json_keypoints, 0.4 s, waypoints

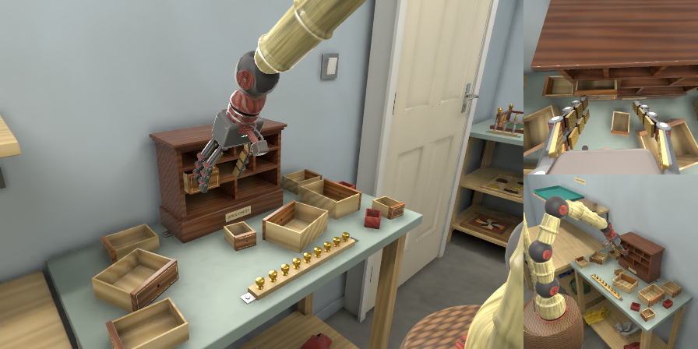R 594 268 173, 48 15 -87, 30 -95 0, 89. Base. Camera -142 471 462, 86 -36 -35, -39 -92 0
{"arm": {"points": [536.7, 250.6, 277.2, 578.0, 320.2, 173.2, 610.5, 215.9, 173.6]}, "base": [0.0, 0.0, 0.000]}

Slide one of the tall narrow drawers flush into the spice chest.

{"arm": {"points": [561.4, 257.4, 276.5, 602.9, 326.9, 172.4, 635.2, 222.6, 172.9]}}
